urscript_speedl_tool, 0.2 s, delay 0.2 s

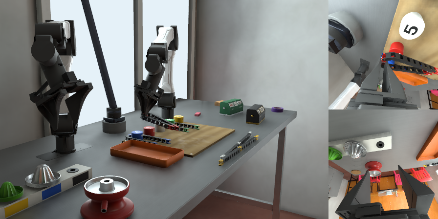R -272 235 931, 43 87 -23, 47 1 88, 75. L -75 303 1375, -38 89 -26, 84 21 -50, 9. Camera 388, 0 20 98, 100 -1 0

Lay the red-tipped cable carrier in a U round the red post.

speedl(in_tool([0.000, 0.000, 0.000, 0.00, 0.00, 0.00]), a=5) # right
rq_move(0) # right
speedl(in_tool([-0.005, -0.076, 0.028, 0.10, 0.04, -0.02]), a=5) # left
rq_move(255) # left
